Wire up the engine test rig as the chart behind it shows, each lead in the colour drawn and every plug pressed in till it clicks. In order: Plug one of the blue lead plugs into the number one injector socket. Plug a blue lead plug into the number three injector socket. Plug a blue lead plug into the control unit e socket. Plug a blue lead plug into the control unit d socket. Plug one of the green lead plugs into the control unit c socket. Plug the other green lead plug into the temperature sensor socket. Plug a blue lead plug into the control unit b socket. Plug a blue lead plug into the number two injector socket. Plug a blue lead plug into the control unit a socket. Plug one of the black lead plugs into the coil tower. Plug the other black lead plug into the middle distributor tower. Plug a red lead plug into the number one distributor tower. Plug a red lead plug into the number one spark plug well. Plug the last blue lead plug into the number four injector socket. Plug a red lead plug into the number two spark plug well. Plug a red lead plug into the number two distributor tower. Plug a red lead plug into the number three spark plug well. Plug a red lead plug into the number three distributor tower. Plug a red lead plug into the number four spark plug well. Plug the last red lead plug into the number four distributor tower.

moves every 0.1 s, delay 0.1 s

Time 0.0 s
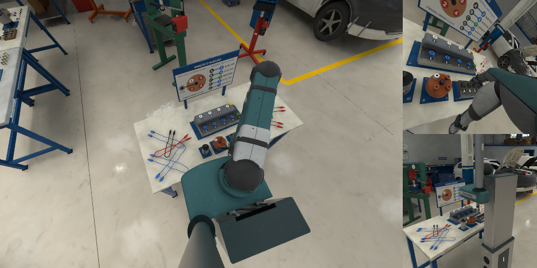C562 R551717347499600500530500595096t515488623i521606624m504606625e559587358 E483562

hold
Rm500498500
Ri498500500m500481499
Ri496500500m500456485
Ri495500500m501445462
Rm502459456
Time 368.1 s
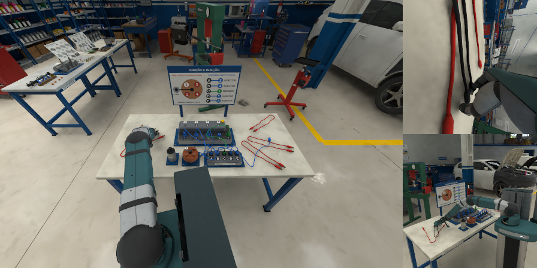C545 R411701461536569563413500549013t514527624i515567625m506543574e439607351 E397545

hold
R499501500t501505500i501495500
R498501501
R497500501
R498500501t500504500i500494500
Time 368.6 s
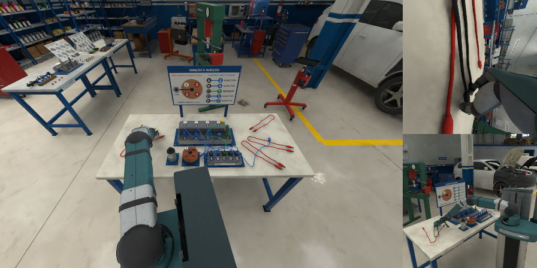C545 R411701462535569563413500549008t515530624i515565626m506543574e439607351 E397545

R498500501t500504500
R498500501500500500500t500504500i500494500
R498500501t500501500i500497500
Rt501506498i501493498m500500499
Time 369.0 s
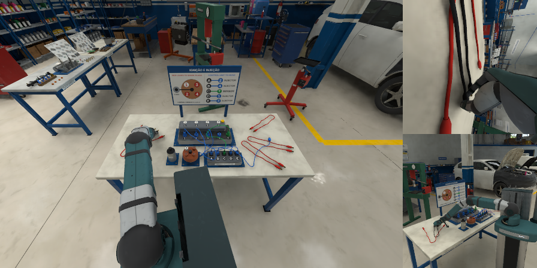C545 R410701462535569563413500549004t515533625i515560626m506543574e439608351 E397545

Rt501512496i502488496m500500497
Ri502489496
Rt501507498i501493498m500500497
Rt501506498m500500497
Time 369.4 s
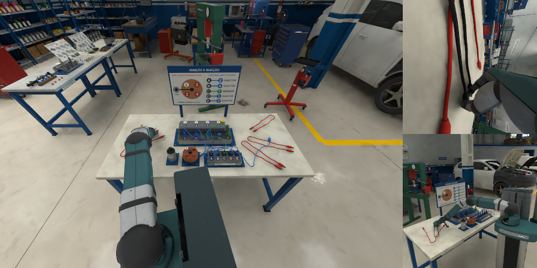C545 R410701462535569563413500549002t515534624i516559626m506543571e439608351 E397545

Rm500500497
Rm500500497
hold
Rt501507498m500500497
hold
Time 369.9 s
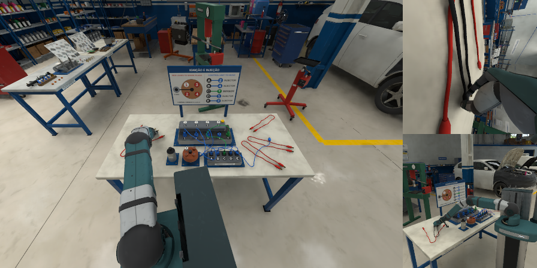C545 R410701462535569563413500549003t515533624i516559626m507544567e439608351 E397545

Ri501493497m500500497
R500498500
R500495500
R500491500i501493498m500501498
R500487500
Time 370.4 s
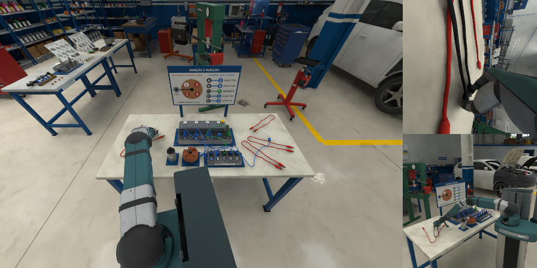C545 R410700462535569563413500549003t515533624i516559625m507544564e439607350 E397545

R500481500
R500475500
R500471500
R500475500
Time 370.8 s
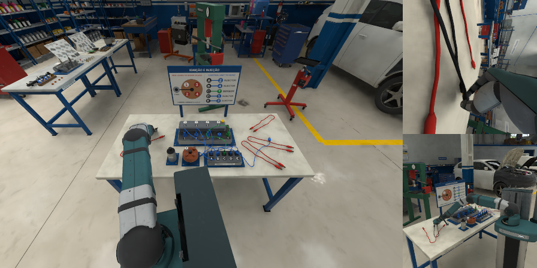C545 R410693462535569563413500549004t515534624i516559625m507545563e439601350 E397545

hold
R500497500
hold
hold
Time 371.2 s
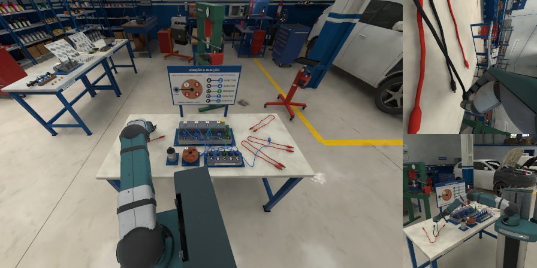C545 R410686462535569563413500549003t515534624i516559625m507545563e439596349 E397545

hold
hold
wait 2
R508493490498506508500t501509497i502491497
R515487481496512515500t501513496i502488496
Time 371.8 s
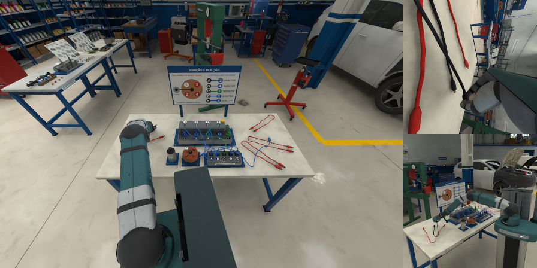C545 R410686462535569563413500549003t515534624i516559625m507545563e439596349 E397545

R519483476495515519500t501515495i502486495
R519485475494516519500t502517494i503483493
R519486476494516519500t502520493i503480492
R520485476495516519500t503523491i504477490
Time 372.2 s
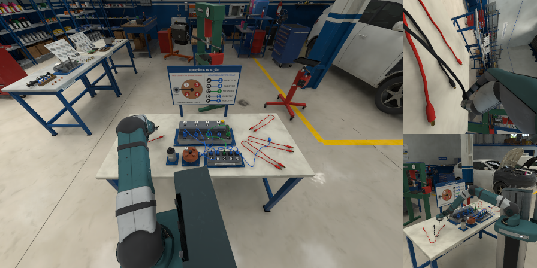C545 R417681452527582550428482567002t515534624i516559625m507545563e444580344 E397545

R520485476495516519500t503525490i505475489
R520486476495516519500t504528488i506472487
R520486476495516519500
R520486476496516519500
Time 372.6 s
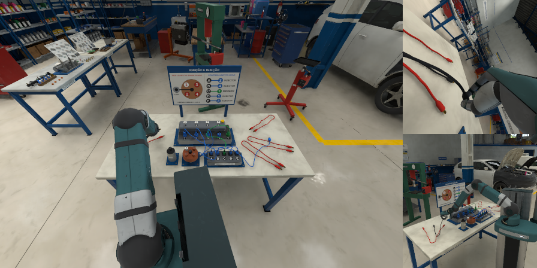C545 R424675441513591540452470582002t515535624i516558625m507545563e448568339 E397545

R520486476496516519500
R520487476496516519500
R520487476496516519500
R520487476497516519500
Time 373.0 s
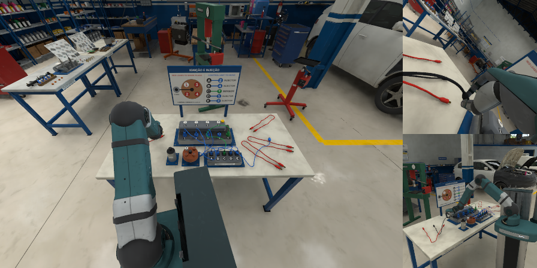C545 R430670432498594535477466591002t515535624i516558625m507545563e452561335 E397545

R520487476497516519500
R520488476497516519500
R519488475497516519500
R519488475498516519500
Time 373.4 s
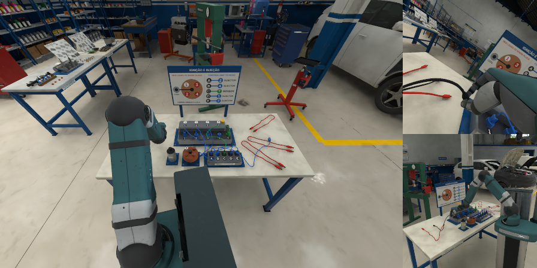C545 R438664421478591534512468594002t515535624i516558625m507545563e457552326 E397545

R519488475498516519500
R519488475498516519500
R519488475498516519500
R519488475499516519500
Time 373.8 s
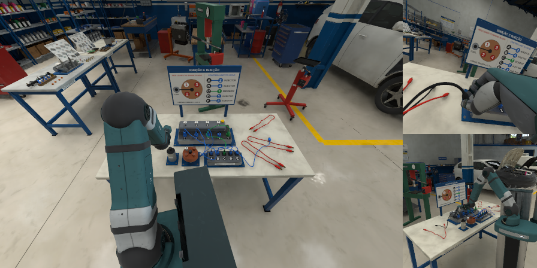C545 R445659410462584539540477589002t515535624i516558625m507545563e460545319 E397545

R519489475499516519500
R518489475500515518500
R516490477500514517500
R512492482500511514500
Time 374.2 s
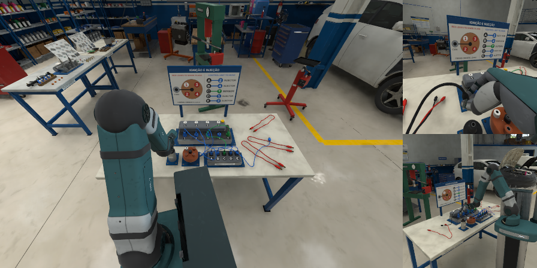C545 R452653400451572548563491577002t515535624i516558625m507545563e463541311 E397545

R507496490499507508500
Rt504525489i505476489m500501500
R501500500t503518493i503483493m500501499
Rt503512496i502488496
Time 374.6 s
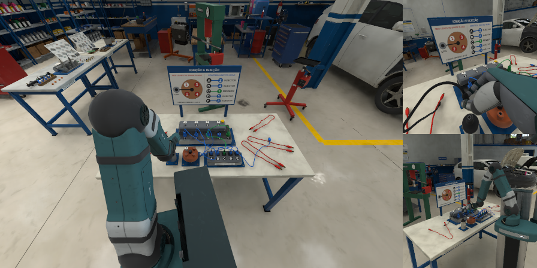C545 R455652397448567552570499572002t515535624i516559625m507545562e464539309 E397545

hold
Rm500500501
hold
hold
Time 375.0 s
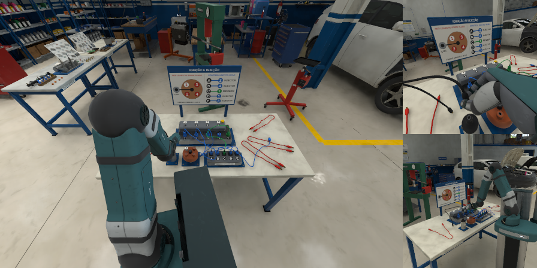C545 R455652397448568552570499572003t516534624i516559625m507545562e464539309 E397545

hold
hold
hold
hold
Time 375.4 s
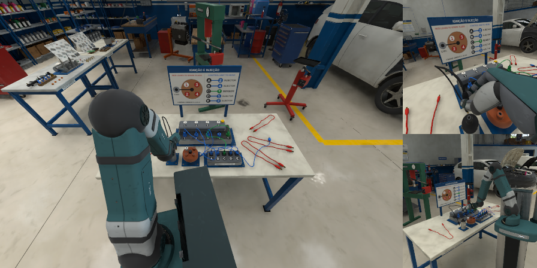C545 R455652397448568552570499572003t517535624i516559626m507545563e464539309 E397545

R499500500501500500500t499512496
hold
R500500500
hold
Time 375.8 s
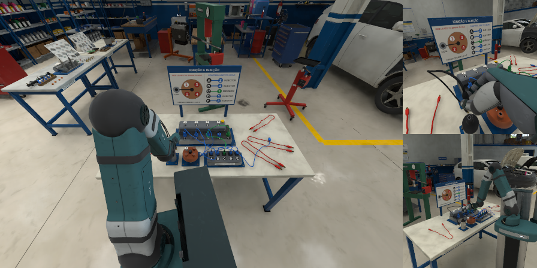C545 R455652397448567552570498572003t516535624i516560626m507545563e464540309 E397545

hold
hold
hold
hold
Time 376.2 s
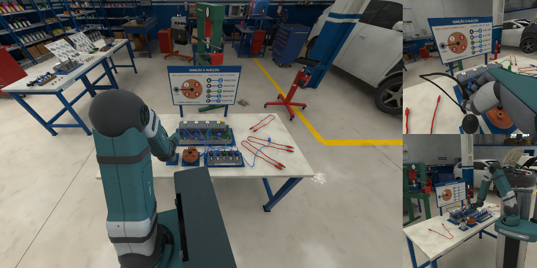C545 R455652397448567553570498572003t515535624i516560626m507545563e464540309 E397545

hold
hold
hold
hold
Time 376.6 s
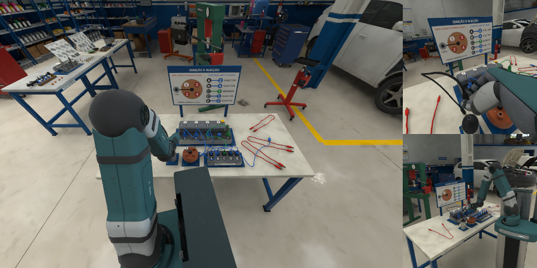C545 R455652397448567553570498572003t515535624i516560626m507545563e464540309 E397545

R499501500505500500500
R499502500511500500500
R498504500514500500500t501513496i503485494
R498503500513500500500
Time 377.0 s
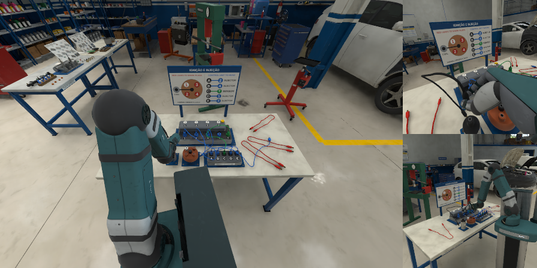C545 R455652397448562559570491571003t515535624i516560626m507545563e464543315 E397545

R499502499509500501500t502516495i503482493
Rt501515495i502484494
R500500500501500500500t501513496i501487496
hold
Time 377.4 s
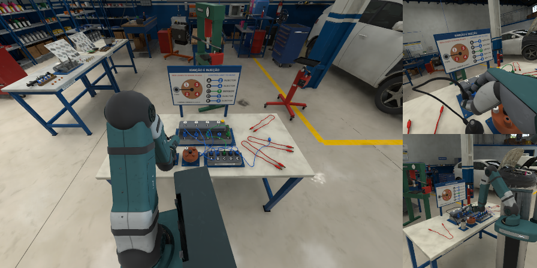C545 R454652397448555565570484570003t515534624i516559625m507545563e464545319 E397545

Rt502512496
hold
hold
hold
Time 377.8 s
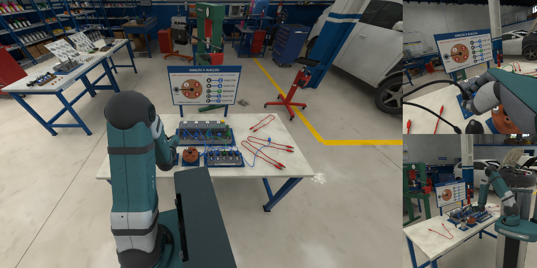C545 R454652397448556564569484570003t515534624i516559626m507545563e464545319 E397545

hold
hold
hold
hold
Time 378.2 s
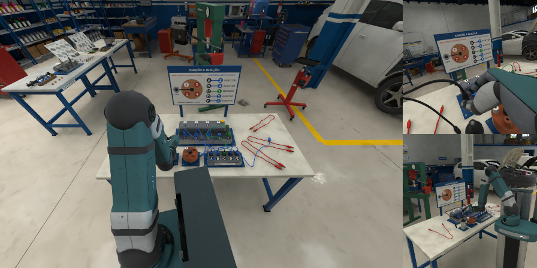C545 R454652397448556564569484570003t515534624i516559626m507545563e464545319 E397545

hold
hold
hold
hold
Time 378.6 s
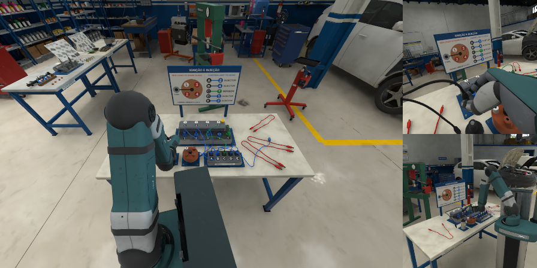C545 R454652397448556564569484570003t515534624i516559626m507545563e464545319 E397545

R499509499
R499519499
R499525500
R499523500
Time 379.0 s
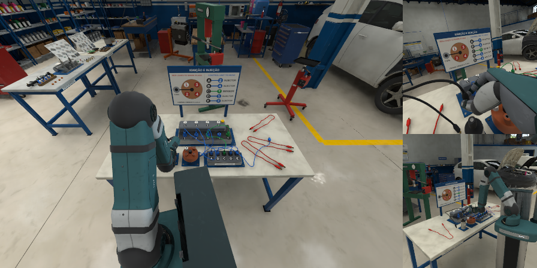C545 R454656397448556564569484570003t515534624i516559626m507545563e464548322 E397545

R499516499
R499509499
R500506500500500500500
R500504500
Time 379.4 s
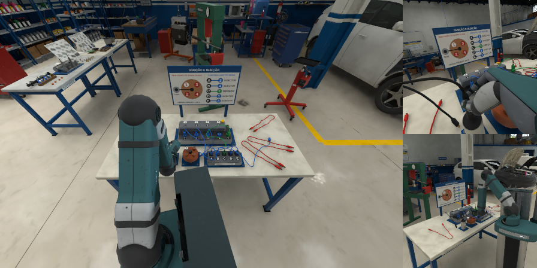C545 R454663397447556564569484570003t515534624i516559626m507545563e463554329 E397545

R500504500
R500505499
R500505500
R500506500t502513496i503485494
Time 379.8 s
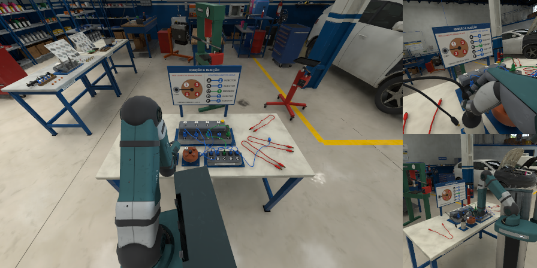C545 R454665397447556564569484570003t515535624i516559626m507545563e463555330 E397545

R500506500t502516495i503482493
Rt501519493i504479491
Rt500522491i504477490
Rt500525489i504475488
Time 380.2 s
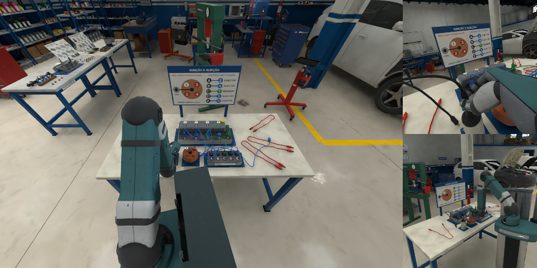C545 R454666397447555565569484570003t518534624i517558625m507545563e463556331 E397545

Rt501528488i504473487
Rt500520493i503479491
Rt499515495i502483493m500500499
Rt499513496i502486495
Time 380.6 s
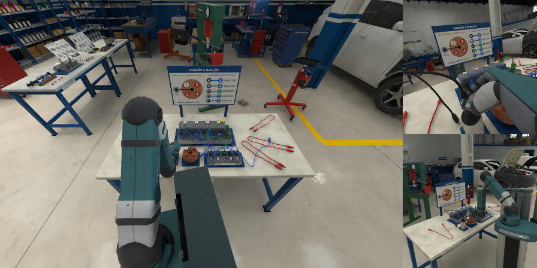C545 R454666397447556564569484570002t517535624i516558625m507545563e463556332 E397545

Rt499513496i502487496
Rt499516494i503484494
Rt500519493i504481492m500500501
Rt500522491i504478490
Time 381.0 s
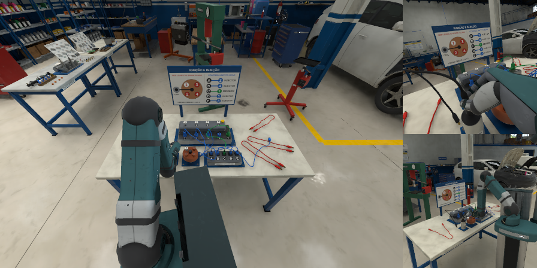C545 R454666397447556564569484570003t517534624i516559625m507545562e463556331 E397545

Rt499520493i502480492
Rt499521492i501479491
R500500501t500524490i503476489
Rt501527488i505474487
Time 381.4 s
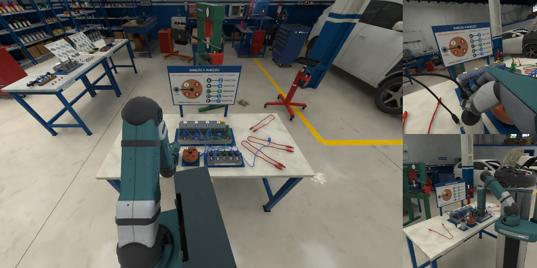C545 R454666397447556564569484570003t517534624i516558625m507545563e463556331 E397545

Rt501528488i504472486
hold
hold
hold
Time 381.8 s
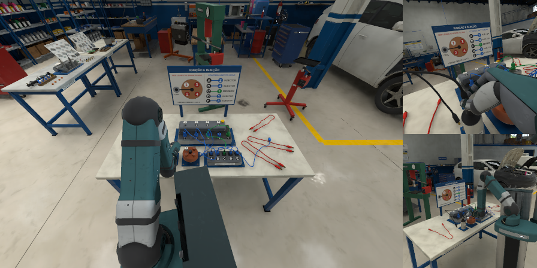C545 R454666397447556564569484570002t517535624i516558625m507545563e463556331 E397545

hold
R502499501494501500500t500525489i505475488
R504498502488501500500t499520492i504479491
R503497502485499496500t498516495i503484494
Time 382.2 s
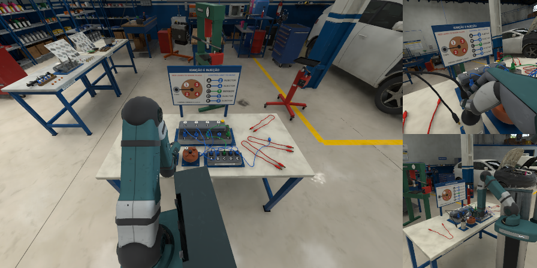C545 R454666397447559561570488571002t517535624i516558625m507545563e464553328 E397545

R501497502485495491500t498514495i503485494
R500497502486493488500t497513496i502486495
R500497501487492488500t498513496i502487495
Rt497512497i501488496
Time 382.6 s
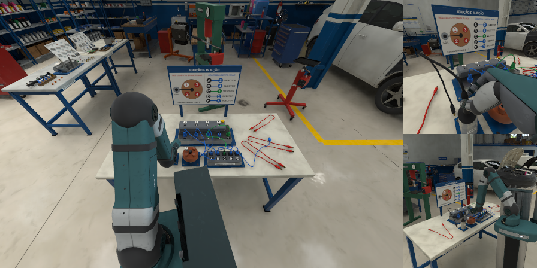C545 R455666397452575545564495577003t516534624i516558625m507545563e464546320 E397545

R501499500497498497500t498511496i502489496
Ri502490496
Rt499511496
Rt499510497
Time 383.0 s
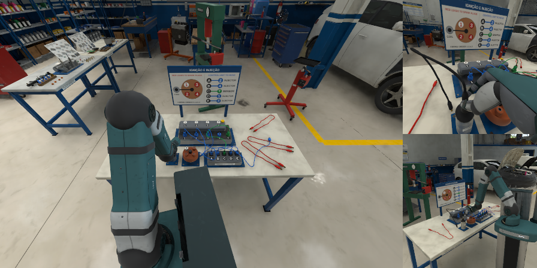C545 R455666397454580539561496579004t516533624i516558625m507545563e464545319 E397545

Ri501490497
Ri501491497
hold
Rt500518494i503484494m500499501
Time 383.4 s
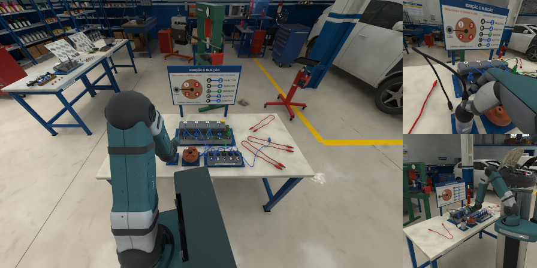C545 R455666397454580539561496579004t515533624i516559625m507545563e464545319 E397545

Rm500499500
R500501500t499514495i501487495
R501503499t500517494i501483493
R501505499t500520493i502480492
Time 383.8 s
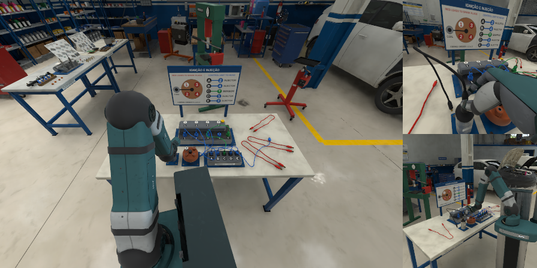C545 R455666397454579540561496579003t516534624i516559625m507545563e464546319 E397545

R501507499t501523491i504477490
R501508499t501526489i505475488m500501500
R501507499t501529487i505472486
R501508499t502530486i504471485
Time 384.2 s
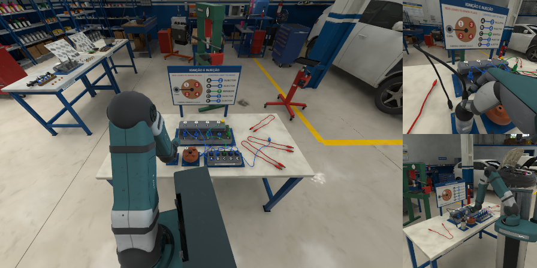C545 R455667397454579540561496579002t516534624i518558625m507545563e464547321 E397545

R500509499
R500510499t501529487
hold
hold
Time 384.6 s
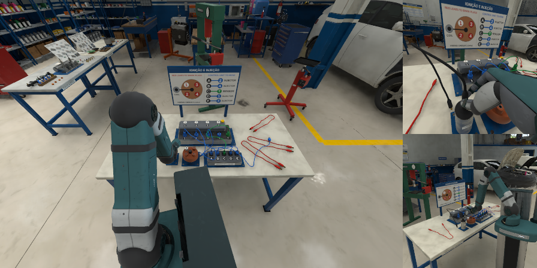C545 R455669397454579540561496579002t517535624i516558625m507545563e464548322 E397545

hold
R500503500t500522491i504477490
R500500500500500500500t500508498i501492498
Rt500499500i500501500
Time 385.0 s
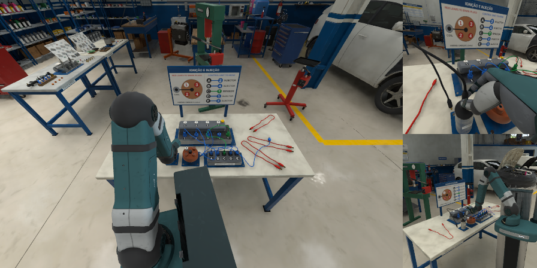C545 R455669397454579540561496579002t517535624i516558625m507545563e464548322 E397545

Rt500497500i499503500
Rt500496500i499504500
R500500500
R501497500m500500501
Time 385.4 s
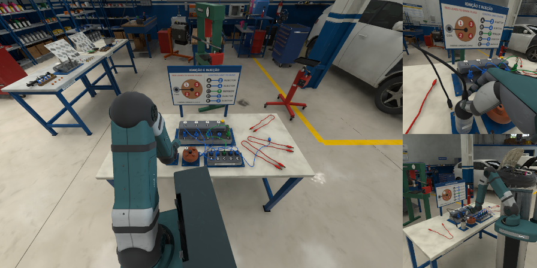C545 R455669397454579540561496579008t516531624i515562625m507545563e464548322 E397545

R502492498t500498500i500501500m500498504
R505480496500501500500t499499500i500501500m500497506
R507467493500502500500t499499500i500501500m499500505
R507459493m499500503
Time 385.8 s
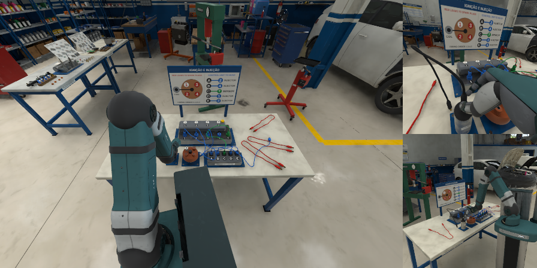C545 R456665396454579541562495578009t516529624i515564626m507543566e464545318 E397545

R506460494500501500500m500500502
R504475497m500500502
Rm500500502
R500499501m500500502
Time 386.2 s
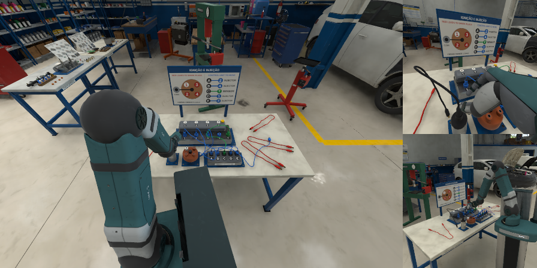C545 R458650394455579542563495577010t515529624i515565626m506543570e465536303 E397545

R500500501500500500500m500500502
R500500500m500500502
Rm500500502
Rm500500502 B497500498
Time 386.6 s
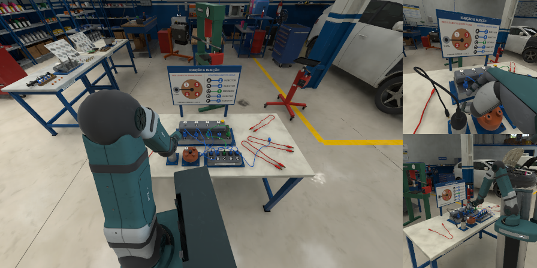C545 R458650394455579542563495577010t515529624i515565626m506543573e465537303 E397545

B489500494
B477500489
B465500483
B453501478
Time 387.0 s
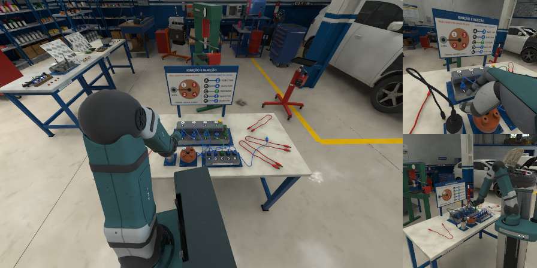C545 R459650394455579542563495577010t515529624i515565626m506543574e466537303 E397545

B445501472
B438502469
B433502467
B431502466
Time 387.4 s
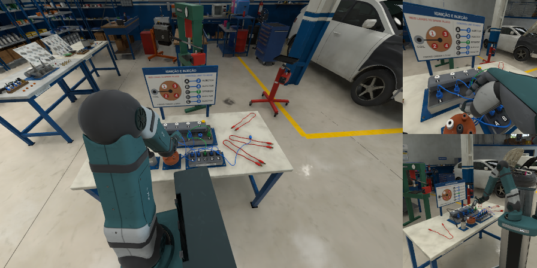C545 R459651394455579542563495577010t515529624i515565626m506543574e469537304 E397545

B431502466
B434502466
B439502469
B447501473
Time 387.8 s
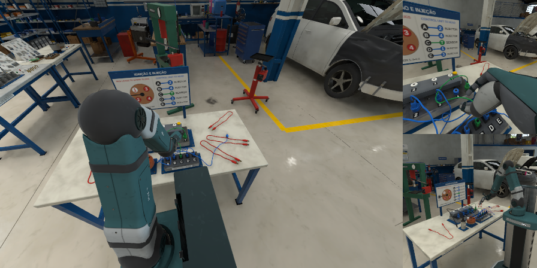C545 R458651394455579541563495577010t515529624i515565626m506543574e465537303 E397545

B456501478
B467501483
B480500489
B492500497
